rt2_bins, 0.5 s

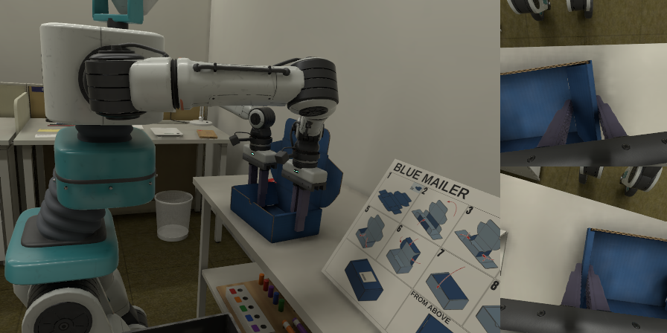R 508 -77 39, 0 0 -100, -10 99 0, 9. L 487 136 32, 2 0 -100, -10 99 0, 44. Base. Camera -11 -870 447, 41 87 -27, 91 -40 8

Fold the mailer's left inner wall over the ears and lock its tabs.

0 128 128 128 128 128 128 255 140 140 128 143 63 134 217 128 128 128
